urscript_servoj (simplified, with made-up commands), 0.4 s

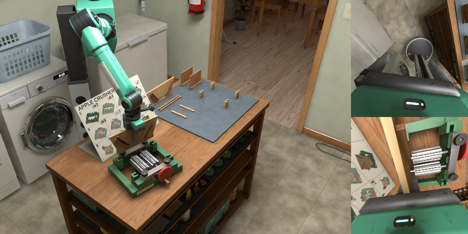R joints 23 120 -85 92 -45 40 -75, 152 -795 162, 0 2 -100, 44 -90 -2, 9. L joints 108 68 -77 136 -63 105 -107, 352 278 429, -1 0 -100, 0 -100 0, 110. Torso joints 789. Base. Camera 69 -2018 1138, 18 80 -58, 98 -22 0
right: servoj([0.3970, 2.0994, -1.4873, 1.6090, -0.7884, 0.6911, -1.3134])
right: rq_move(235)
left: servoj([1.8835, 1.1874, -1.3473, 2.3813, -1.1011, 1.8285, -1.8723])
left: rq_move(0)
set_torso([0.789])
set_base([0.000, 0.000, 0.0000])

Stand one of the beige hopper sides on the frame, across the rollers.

right: servoj([0.3918, 2.0540, -1.5103, 1.5914, -0.7953, 0.6493, -1.3094])
right: rq_move(255)
left: servoj([1.8837, 1.1894, -1.3470, 2.3828, -1.1010, 1.8288, -1.8729])
set_base([0.000, 0.000, 0.0001])
